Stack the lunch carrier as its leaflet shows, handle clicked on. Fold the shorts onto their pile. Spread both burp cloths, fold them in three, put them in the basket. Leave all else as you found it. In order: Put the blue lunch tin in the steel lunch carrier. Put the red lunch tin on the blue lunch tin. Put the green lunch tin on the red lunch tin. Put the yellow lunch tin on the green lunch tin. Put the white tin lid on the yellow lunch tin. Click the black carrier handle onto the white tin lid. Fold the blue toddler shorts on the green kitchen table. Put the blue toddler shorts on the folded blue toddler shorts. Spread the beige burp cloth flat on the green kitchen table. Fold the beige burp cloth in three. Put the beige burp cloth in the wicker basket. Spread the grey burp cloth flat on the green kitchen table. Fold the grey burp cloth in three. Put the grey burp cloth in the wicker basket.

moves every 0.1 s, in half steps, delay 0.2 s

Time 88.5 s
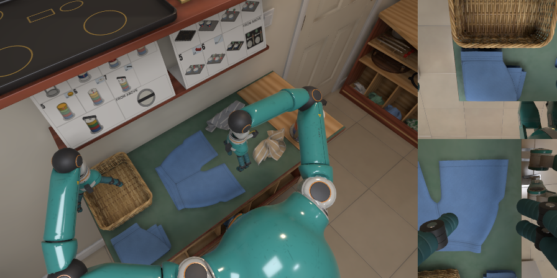C557 R518726371500600500555500416054t500464645i512535646m488535646e582683407 L400719334501600499584500555126t500575645i512426647m488426647e405692267

R485528526 L532530524500472500500t500488500i500512500m500512500e501496506
R481536535 L539538528500468500500t500488500i500512500m500512500e501496506
R480538539 L539536528500466500500t500490500i500511500m500511500
R478542542 L539536528500466500500t500493500i500511500m500511500
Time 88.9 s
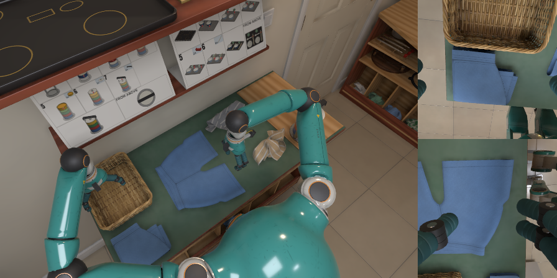C557 R516731376500600500554500416054t500464645i512535646m488535646e581687408 L406725337501600499574500568111t500565646i512437647m488437647e405692268

R475546544 L539538528502466500500t500495500i500511500m500511500
R473548547 L539540528502464500500t500495500i500511500m500511500
R475550544 L539538528500464500500t500494500i500511500m500511500
R475550546e489524505 L541538528500466500500t500493500i500511500m500511500
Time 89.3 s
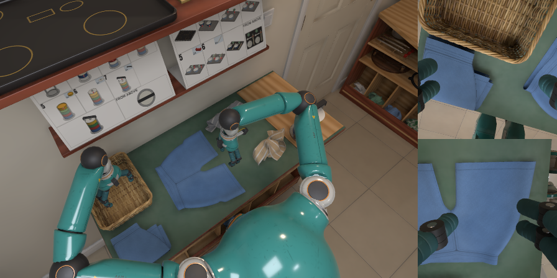C557 R511741386500600500555500416055t500464645i512535646m488535646e580693410 L414733343500600500553500584091t500557646i512449647m488449647e405694272

R473548547e491520504 L541538528500466500500t500492500i500511500m500511500
R473548547 L539538528500464500500t500491500i500505500m500505500
R475550546500500500500 L539538528502464500500t500491500i500505500m500505500
R473548547 L539538530502466500500t500491500i500504500m500504500
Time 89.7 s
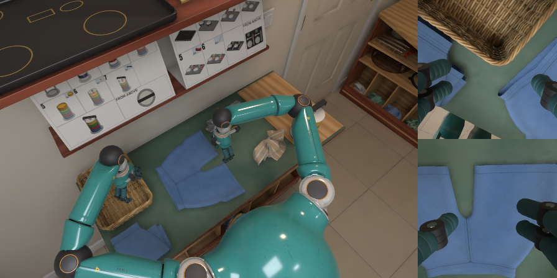C557 R505752396500600500555500416055t500464645i512535646m488535646e578699411 L423741350500600499529501596071t500549646i512461647m488461647e405696279

R473548547 L539538528500466500500t500492500
R473548547 L535538529500466500500t500497499i500506499m500506499
R473548547 L534540531502464500500t500481496i500517497m500517497
R472544549 L531544536502464500500t500495499i500503499m500503499
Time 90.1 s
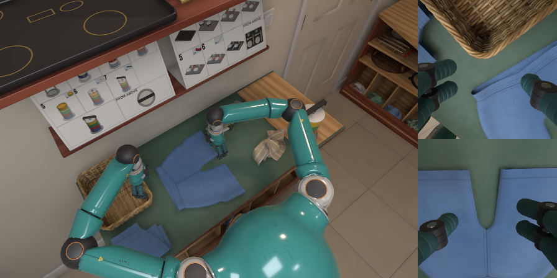C557 R499763406500600500555500416055t500464645i512535646m488535646e573706412 L432750356500600500504500600057t500539646i512465647m488465647e406699287

R472540551 L527548539500466498500t500500501i500496500m500496500e512512544
R469534554 L521550540500466500500t500507501i500491501m500491501e511516541
R467528554 L519550541500466500500t500505501i500494501m500494501e511528541
R465520557500500500500 L517550541500466500500e514536544
